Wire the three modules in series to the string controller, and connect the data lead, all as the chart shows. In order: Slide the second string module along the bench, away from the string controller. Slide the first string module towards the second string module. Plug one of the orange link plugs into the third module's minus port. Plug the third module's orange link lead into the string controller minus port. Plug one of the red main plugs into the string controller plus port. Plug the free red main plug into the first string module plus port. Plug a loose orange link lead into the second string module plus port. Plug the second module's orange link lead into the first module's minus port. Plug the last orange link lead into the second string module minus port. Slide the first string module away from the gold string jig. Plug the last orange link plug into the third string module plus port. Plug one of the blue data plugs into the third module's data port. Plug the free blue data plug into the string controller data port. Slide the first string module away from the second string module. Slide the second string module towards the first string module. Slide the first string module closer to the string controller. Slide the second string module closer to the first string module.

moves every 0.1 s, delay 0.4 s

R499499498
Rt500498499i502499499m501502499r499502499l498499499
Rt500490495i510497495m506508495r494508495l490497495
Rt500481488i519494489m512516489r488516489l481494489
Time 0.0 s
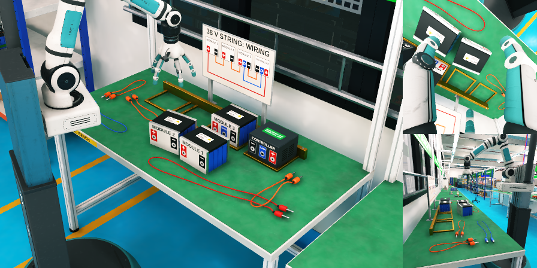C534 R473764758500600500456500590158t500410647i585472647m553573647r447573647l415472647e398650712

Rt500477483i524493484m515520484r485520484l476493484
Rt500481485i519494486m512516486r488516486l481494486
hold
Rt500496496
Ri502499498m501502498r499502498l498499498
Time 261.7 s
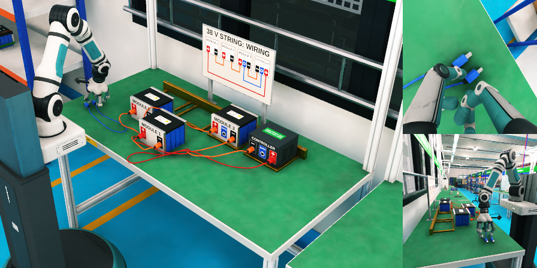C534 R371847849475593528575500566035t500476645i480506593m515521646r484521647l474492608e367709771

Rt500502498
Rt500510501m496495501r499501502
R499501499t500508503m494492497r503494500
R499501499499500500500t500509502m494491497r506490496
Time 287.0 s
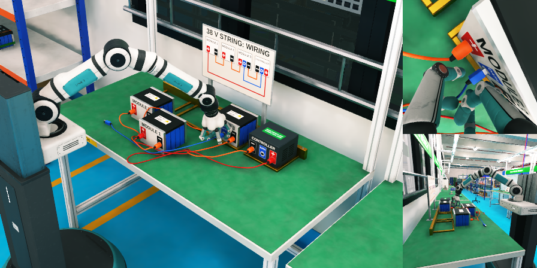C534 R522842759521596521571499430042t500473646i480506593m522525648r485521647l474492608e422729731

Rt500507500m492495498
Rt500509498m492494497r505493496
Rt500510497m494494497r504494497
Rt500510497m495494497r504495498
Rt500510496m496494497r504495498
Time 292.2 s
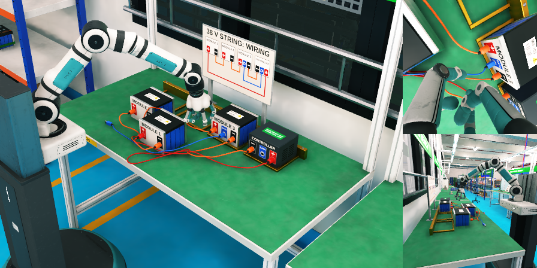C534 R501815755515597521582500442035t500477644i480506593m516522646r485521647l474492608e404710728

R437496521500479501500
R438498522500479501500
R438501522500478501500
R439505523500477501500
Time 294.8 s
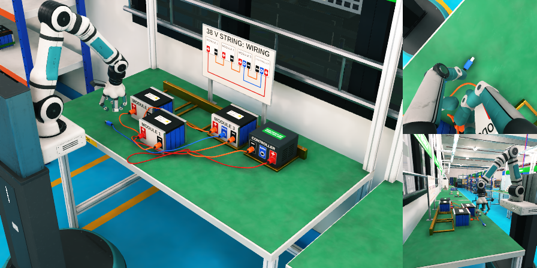C534 R400829801479597514579508560035t500477644i480506593m516522646r485521647l474492608e367694739

Rm497497500r502497500
Rm498496500r502497500
hold
Rt500499501m499498500
Rt500498501
Rt500497502
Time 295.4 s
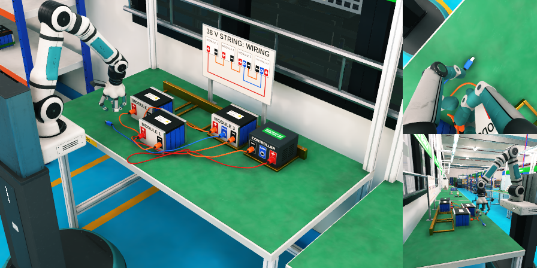C534 R400828801479597514579508560032t500474644i480506593m513519647r487519647l474492608e367694739

Rt500497502
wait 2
R500507504502497495500
R499515510504493490500
R498521513505490486500
R499524514505489485500
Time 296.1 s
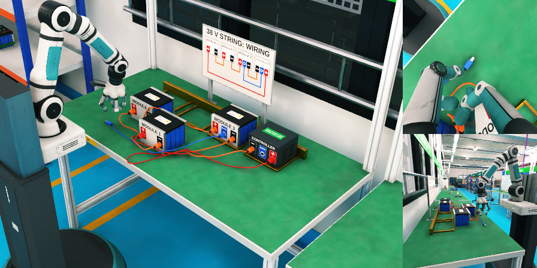C534 R400828801479597514579508560032t500469647i480506593m512516647r488517647l474492608e367694739

R499524509503493490500
R500522503502498496500
R499516498501500499500
R498509496
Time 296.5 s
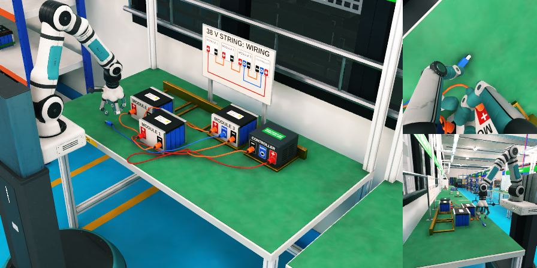C534 R400836806493598517572493569032t500469647i480506593m512516647r488517647l474492608e367695742

R497503494
R496501493
R495501492
R495501491t500496501
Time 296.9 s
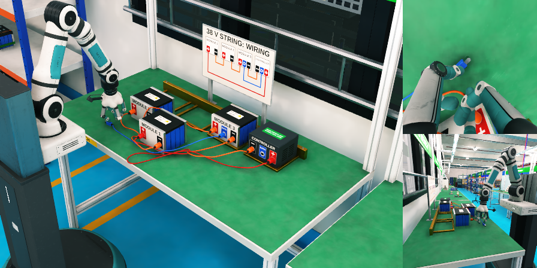C534 R400845807499598519568487572032t500470647i480506593m512516647r488517647l474492608e370698749

R495502491t500495502
R496501492t500498501
R496498493
R497494494t500501500
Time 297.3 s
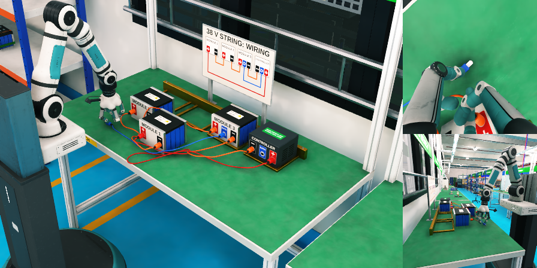C534 R398845805499598519569487572031t500471646i480506593m512516647r488517647l474492608e369697748

R499491495499499503500
R501490495497498507500t500501499
R502491495496497510500
R502492494496497510500
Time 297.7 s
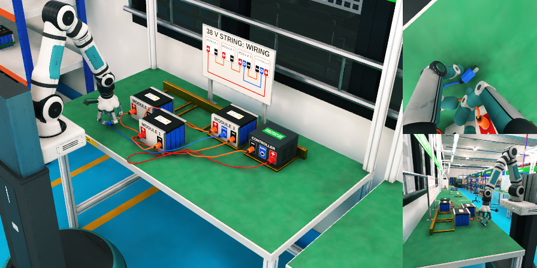C534 R396845802499598519569487572033t500468647i480506593m512516647r488517647l474492608e368697747

R502493494496498510500
R502494495496498509500
R502496497
R501498499499499502500
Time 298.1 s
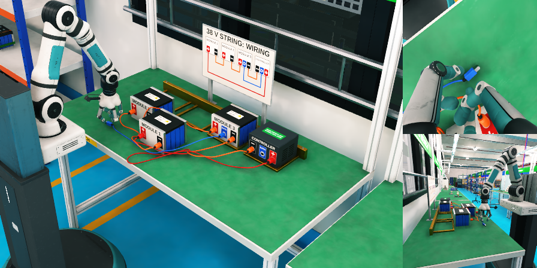C534 R396841800488598515567497574032t500469646i480506593m512516647r488517647l474492608e369696745

R499499499
R499499499500500500500
Rt500504502m497497500r502496500
hold
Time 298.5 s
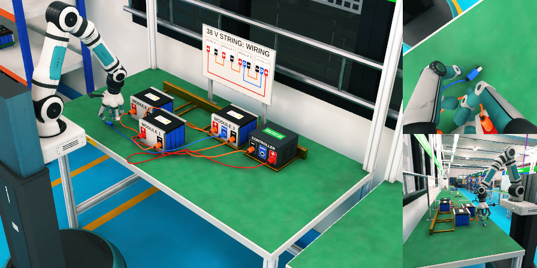C534 R397840799478597510565507576032t500469646i480506593m512516647r488517647l474492608e372697745

Rt500505502r502497500
Rt500507500m499498500
Rt500508499
Rt500509498
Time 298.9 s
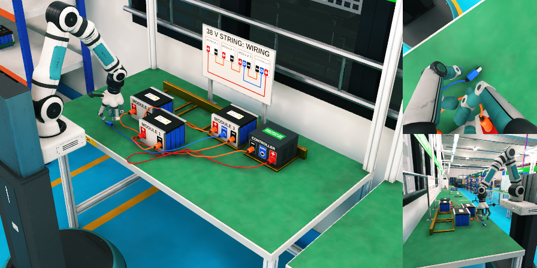C534 R397839799477597510565508576029t500471647i480506593m511516647r489515647l474492608e372697746

hold
hold
hold
hold
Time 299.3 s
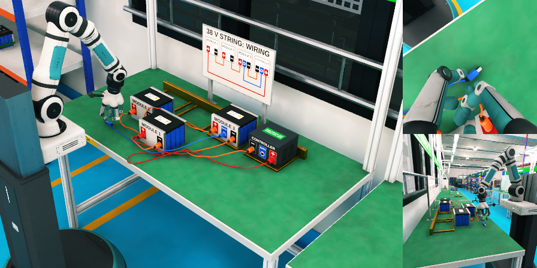C534 R397839799477597510565508576020t500479648i480506593m510513647r490513647l474492608e372697746

R501503505502500495500
R502508511504499491500
R502511513504499490500
R502512511503499491500
R502510506
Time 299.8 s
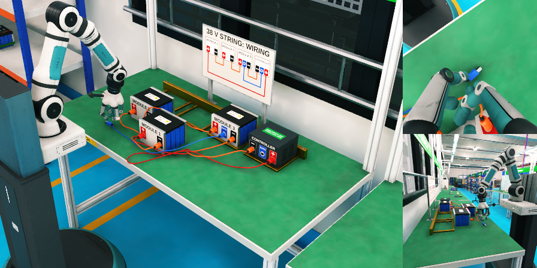C534 R397839799477597510565508576017t500483646i480506593m510513647r490513647l474492608e372697746

R501508500501500498500
R501504498
R500503499t500498502
Rt500496504
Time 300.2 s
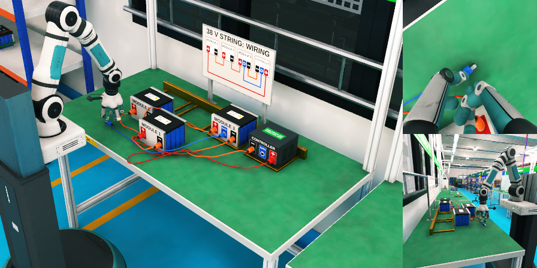C534 R398844804489598513564497577017t500484646i480506593m510513647r490513647l474492608e371698749

Rt500494504
Rt500493505m502503500r498503500
Rt500490505
Rt500489505m502503500
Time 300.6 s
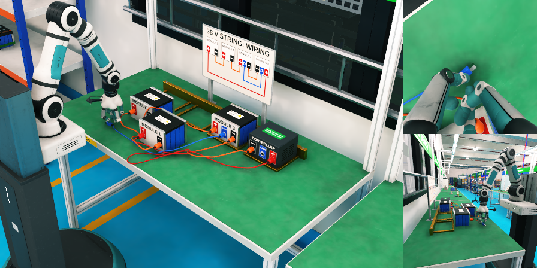C534 R398846805492599514564494577015t500487645i480506593m510513647r490513647l474492608e371699750

Rt500487505m503504500r497504500
R500504499t500486504m502503500
Rt500487504
Rt500488504
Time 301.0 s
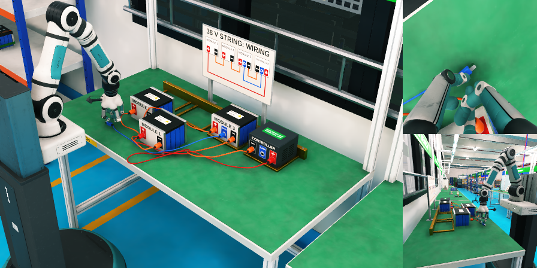C534 R398845805492599514564494577017t500487646i480506593m511515647r490514646l474492608e371699750

Rt500489504
Rt500493504
Rt500499501
Rt500505498
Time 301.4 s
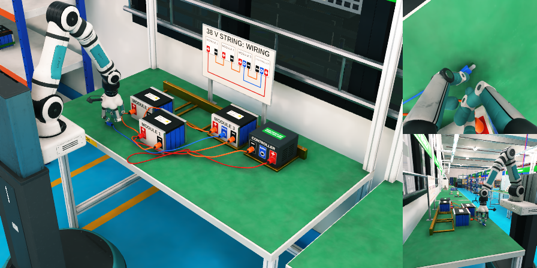C534 R398846805492599514564494577022t500485646i480506593m513518647r488515645l474492608e371699750

Rt500509495r499502501
Rt500510494
Rt500508495
R500499498t500500501
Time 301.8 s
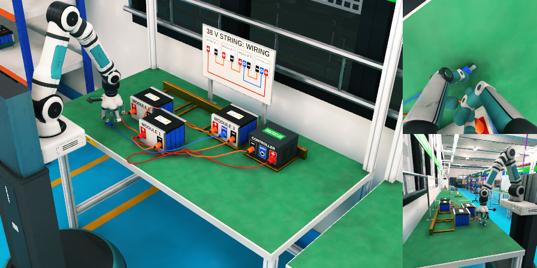C534 R398846805492599514564494577023t500484645i480506593m513518647r488516646l474492608e371699750

R498497496500500501500t500494504
R497497494500500502500t500493505
R497498493500500503500t500494503
R496499492499500503500t500497502
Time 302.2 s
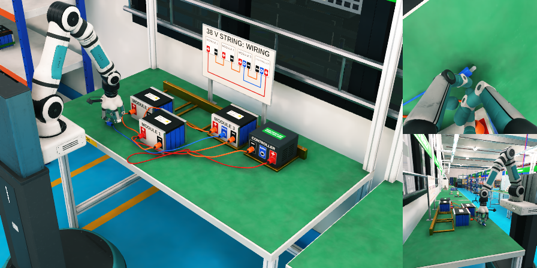C534 R398847805492599514564494577017t500495639i480506593m513518647r487517646l474492608e372699751

R496500492499500503500
R496500493500500503500
R496501493500500503500
R497501494
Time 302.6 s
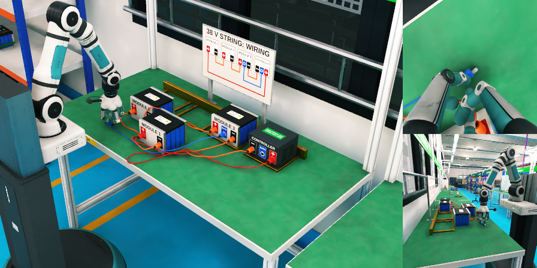C534 R397846803489598514564496577021t500489643i480506593m513518647r487518646l474492608e372699750

R499501496500500501500
hold
hold
R500498500497500500500
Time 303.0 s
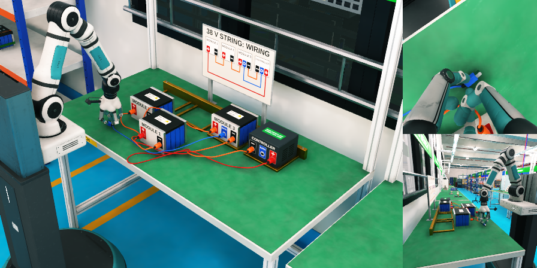C534 R395846800485598513564499577023t500487644i480506593m513518647r487518646l474492608e372698749

R500497501493499500500
R500497502492499500500
R500497501492500499500
R500497501492500499500
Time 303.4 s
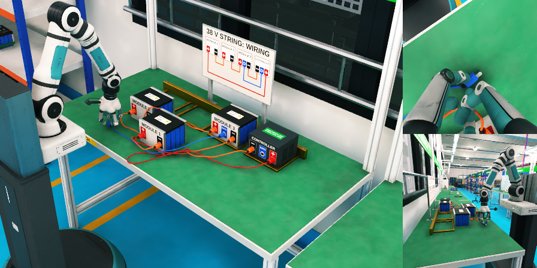C534 R395847800484598513564500577023t500487644i480506593m513518647r487518646l474492608e372699749

R501497502493499500500
R503498504495500500500
R506499506496500499500
R505501506
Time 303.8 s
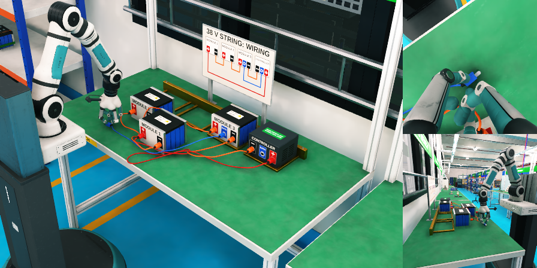C534 R395846800484599504564507577023t500487644i480506593m513518647r487518646l474492608e372700752

R504503505
R502504501
R499503498
R497501496t500501499
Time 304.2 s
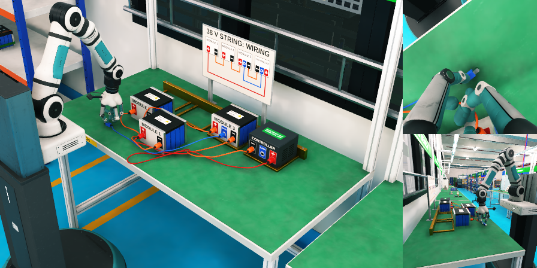C534 R396845802485599493563514576023t500487644i480506593m513518647r487518646l474492608e373701755

R497501494t500502498
R496501493t500500498
R497500494
R498499496
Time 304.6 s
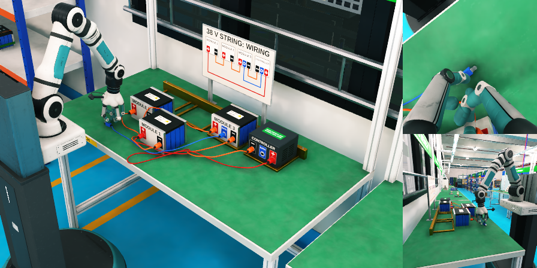C534 R397847803486599493563515576022t500488644i480506593m513518647r487518646l474492608e374703757

R499499497t500499501
Rt500499502
Rt500499503
hold
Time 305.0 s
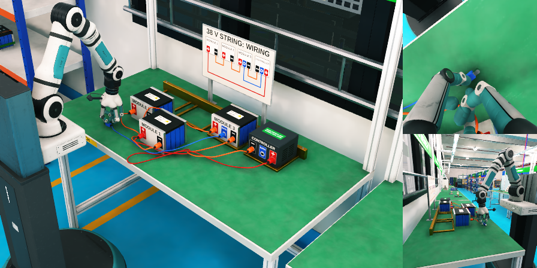C534 R396847802486599493563515576021t500489641i480506593m513518647r487518646l474492608e373702756

R501496498501500501500
R503487496504499502500t500498502
R506479493509498505500t500499500
R510477488515498509500
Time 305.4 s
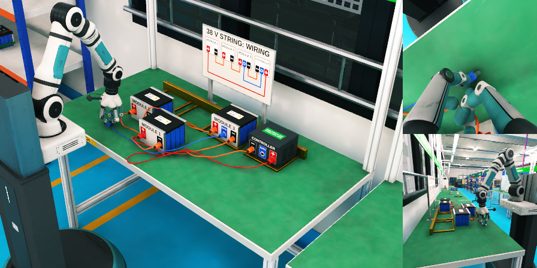C534 R395847801486599493563515576021t500489642i480506593m513518647r487518646l474492608e373702756

R513480486519497510500
R512484489517497508500
R508489492511498505500
R503495496505499502500
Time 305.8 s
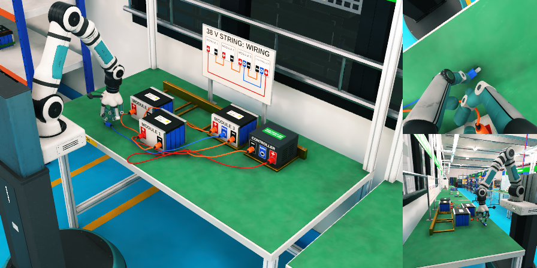C534 R396844801483599497562513577022t500487644i480506593m513518647r487518646l474492608e372699751

hold
hold
hold
Rt500493501m502503500r498504500
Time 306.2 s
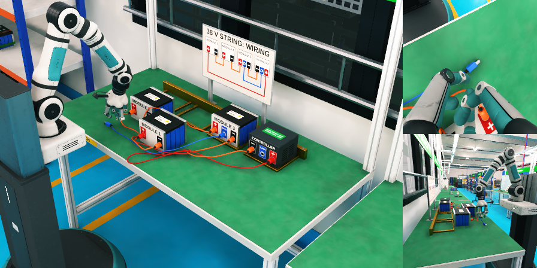C534 R401836796471594520558501581022t500487644i480506593m513518647r487518646l474492608e374696741

hold
Rt500493501m502503500r498503500
Rt500494500
hold
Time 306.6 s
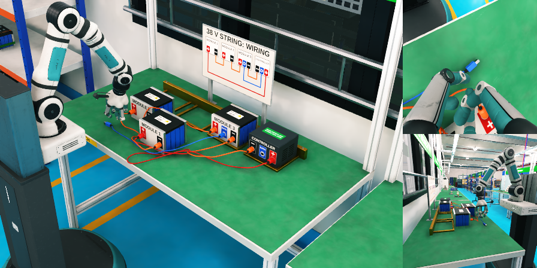C534 R401835796470593522558500582022t500487644i480506593m513518647r487518646l474492608e374696741

Rt500498499
hold
hold
hold
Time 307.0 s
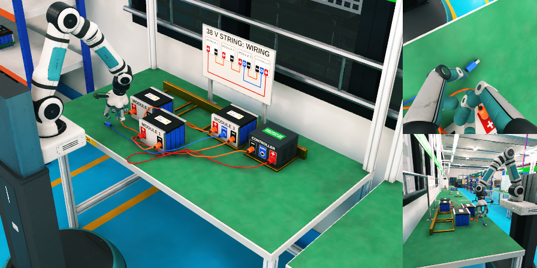C534 R401835796470593522558500582033t500478645i480506593m515521647r485521647l474492608e374696741

hold
R499499499t500499501 B500499500
R498499500 B500498500
R498499501 B500497500
R497500502 B500496500
R496500502 B500495500
R496499503 B500494500
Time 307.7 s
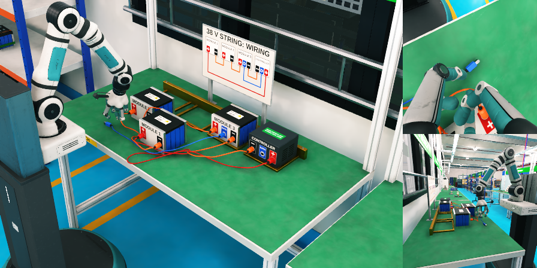C534 R401835796470593522558500582034t500477644i480506593m515521647r485521647l474492608e374696741

R496499504 B500493500
R495499504 B500493500
R494499504 B500492500
R493499506 B500491500
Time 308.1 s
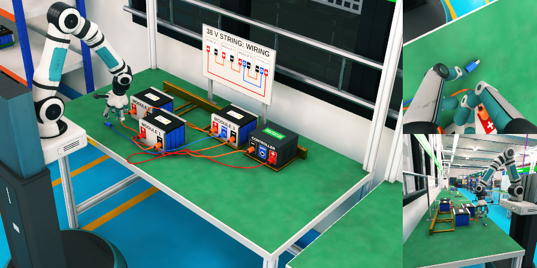C534 R401835796470593521558500582035t500476645i480506593m515521647r485521647l474492608e374696740

R493499506 B500490500
R492499506 B500489500
R491499507 B500488500
R492499508 B499487500
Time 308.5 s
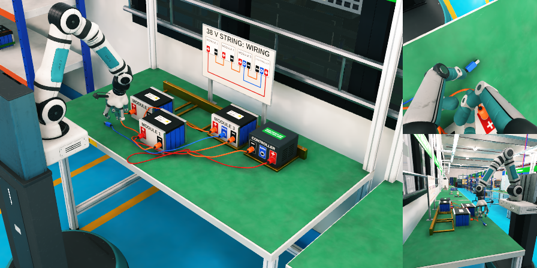C534 R401835796470593521558500582035t500476645i480506593m515521647r485521647l474492608e376696738

R492499508 B499487500
R490499508 B500486500
R489499509 B500486500
R490499510 B500485500
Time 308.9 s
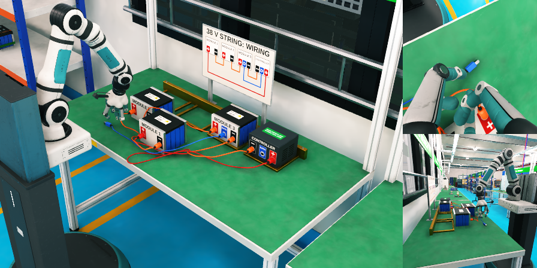C534 R401835796470593521558500582035t500476645i480506593m515521647r485521647l474492608e378696736

R489499509 B500485500
R489499509 B500484500
R489499510 B500484500
R489499511 B500484500
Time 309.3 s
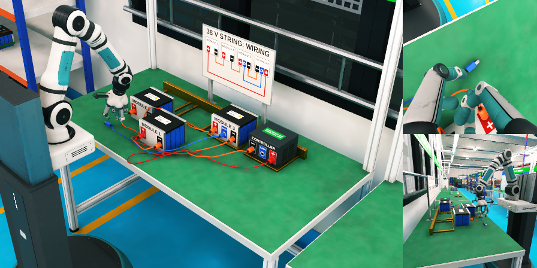C534 R401835796470593521558500582035t500476645i480506593m515521647r485521647l474492608e381696734

R489499511 B500484500
R488499511 B499483500
R488499511 B499483500
R488499510 B500483500
